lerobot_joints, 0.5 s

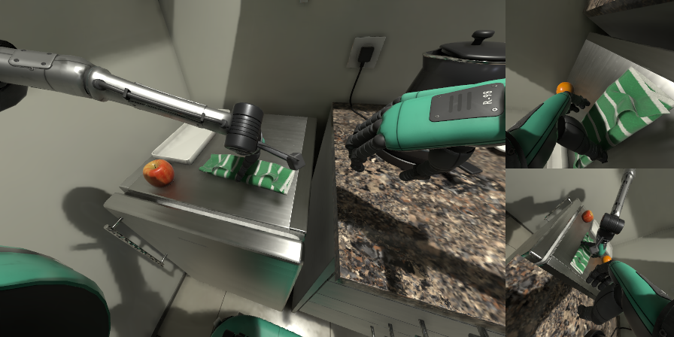R joints 108 64 -67 135 96 -67 -12, 411 -88 1020, 37 -7 -93, 17 99 0, 44, tips 15 17 125, 21 76 125, 4 76 125, -13 77 122, -27 79 109. L joints -41 137 51 126 61 -76 77, 501 179 885, 2 38 -93, -100 5 0, 94, tips 15 6 125, 21 -102 125, 4 -104 125, -13 -103 122, -28 -101 104. Torso joints 167. Base. Camera 182 29 1212, 66 27 -70, 31 -95 -7
{"right_j1.pos": 107.6, "right_j2.pos": 64.2, "right_j3.pos": -67.4, "right_j4.pos": 135.0, "right_j5.pos": 96.0, "right_j6.pos": -67.5, "right_j7.pos": -12.4, "right_grip.pos": 46, "right_thumb_x.pos": 15.3, "right_thumb_y.pos": 16.9, "right_thumb_z.pos": 124.7, "right_index_x.pos": 21.1, "right_index_y.pos": 76.4, "right_index_z.pos": 125.2, "right_middle_x.pos": 4.1, "right_middle_y.pos": 76.4, "right_middle_z.pos": 125.1, "right_ring_x.pos": -12.8, "right_ring_y.pos": 77.1, "right_ring_z.pos": 121.8, "right_little_x.pos": -27.4, "right_little_y.pos": 78.7, "right_little_z.pos": 109.4, "left_j1.pos": -40.6, "left_j2.pos": 137.4, "left_j3.pos": 51.3, "left_j4.pos": 126.5, "left_j5.pos": 61.3, "left_j6.pos": -75.7, "left_j7.pos": 76.6, "left_grip.pos": 98, "left_thumb_x.pos": 15.1, "left_thumb_y.pos": 5.9, "left_thumb_z.pos": 124.9, "left_index_x.pos": 21.0, "left_index_y.pos": -102.0, "left_index_z.pos": 125.4, "left_middle_x.pos": 4.4, "left_middle_y.pos": -103.9, "left_middle_z.pos": 125.4, "left_ring_x.pos": -12.7, "left_ring_y.pos": -102.6, "left_ring_z.pos": 121.6, "left_little_x.pos": -27.6, "left_little_y.pos": -101.4, "left_little_z.pos": 103.9, "t1.pos": 167.4, "forward.pos": 0.0, "left.pos": 0.0, "turn_left.pos": 0.0}

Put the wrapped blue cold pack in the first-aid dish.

{"right_j1.pos": 107.5, "right_j2.pos": 64.2, "right_j3.pos": -67.4, "right_j4.pos": 135.0, "right_j5.pos": 96.0, "right_j6.pos": -67.5, "right_j7.pos": -12.5, "right_grip.pos": 46, "right_thumb_x.pos": 15.3, "right_thumb_y.pos": 17.0, "right_thumb_z.pos": 124.8, "right_index_x.pos": 21.3, "right_index_y.pos": 76.3, "right_index_z.pos": 124.9, "right_middle_x.pos": 3.6, "right_middle_y.pos": 76.3, "right_middle_z.pos": 125.3, "right_ring_x.pos": -13.0, "right_ring_y.pos": 77.2, "right_ring_z.pos": 122.0, "right_little_x.pos": -27.3, "right_little_y.pos": 78.7, "right_little_z.pos": 109.4, "left_j1.pos": -41.9, "left_j2.pos": 137.9, "left_j3.pos": 50.4, "left_j4.pos": 126.5, "left_j5.pos": 59.4, "left_j6.pos": -75.1, "left_j7.pos": 78.2, "left_grip.pos": 93, "left_thumb_x.pos": 15.1, "left_thumb_y.pos": 3.2, "left_thumb_z.pos": 124.3, "left_index_x.pos": 21.0, "left_index_y.pos": -97.2, "left_index_z.pos": 125.6, "left_middle_x.pos": 3.9, "left_middle_y.pos": -96.3, "left_middle_z.pos": 125.4, "left_ring_x.pos": -12.7, "left_ring_y.pos": -97.1, "left_ring_z.pos": 121.6, "left_little_x.pos": -27.6, "left_little_y.pos": -99.5, "left_little_z.pos": 105.0, "t1.pos": 167.5, "forward.pos": -0.1, "left.pos": 0.1, "turn_left.pos": 0.0}
